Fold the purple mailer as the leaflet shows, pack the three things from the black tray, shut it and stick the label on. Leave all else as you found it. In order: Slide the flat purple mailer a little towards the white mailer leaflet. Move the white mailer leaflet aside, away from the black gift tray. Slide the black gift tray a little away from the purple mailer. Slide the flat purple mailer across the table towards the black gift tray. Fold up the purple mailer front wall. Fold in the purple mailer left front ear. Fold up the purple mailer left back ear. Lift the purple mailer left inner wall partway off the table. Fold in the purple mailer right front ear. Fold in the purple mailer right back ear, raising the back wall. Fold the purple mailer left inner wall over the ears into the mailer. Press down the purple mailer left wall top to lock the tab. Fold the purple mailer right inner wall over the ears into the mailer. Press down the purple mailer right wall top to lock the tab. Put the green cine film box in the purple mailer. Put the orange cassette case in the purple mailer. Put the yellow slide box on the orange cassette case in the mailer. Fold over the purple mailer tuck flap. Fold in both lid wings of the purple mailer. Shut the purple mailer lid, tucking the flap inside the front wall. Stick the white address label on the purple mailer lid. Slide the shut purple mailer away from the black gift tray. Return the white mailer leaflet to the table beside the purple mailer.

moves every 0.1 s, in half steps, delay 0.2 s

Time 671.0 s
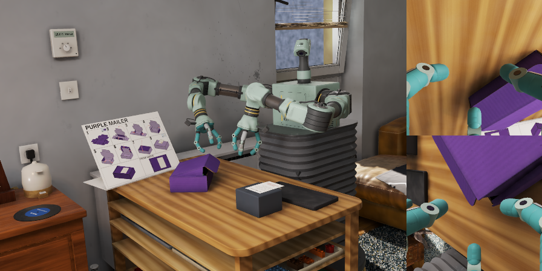C512 R503609725524576439492564576067t500458646i536521647m464521646e495552829 L536606687474597504471496404066t500541646i535479647m464480647e601570642

L558506426557464525500
L542530429557464525500
L526544437550468523500
L515546449542472520500
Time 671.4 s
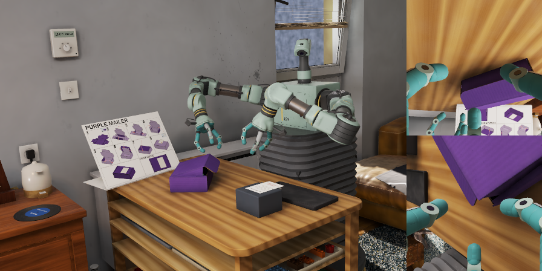C512 R503609724524576439492564576067t500458646i536521647m464521646e495552830 L547603675458587527489525404067t500541646i536479647m464479647e628585633

L509534467527480514500
hold
hold
hold
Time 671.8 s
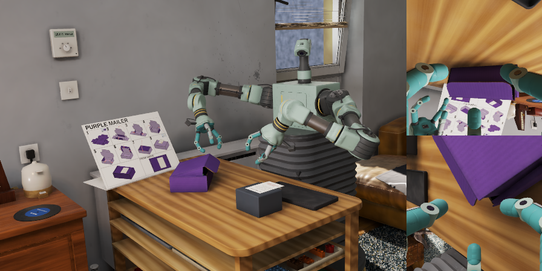C512 R503609724524576439492564576067t500458646i536521647m464521646e495552830 L548608669447576537498542409067t500541646i536479647m464479647e640595634

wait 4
R506500501 L498502501
hold
hold
hold
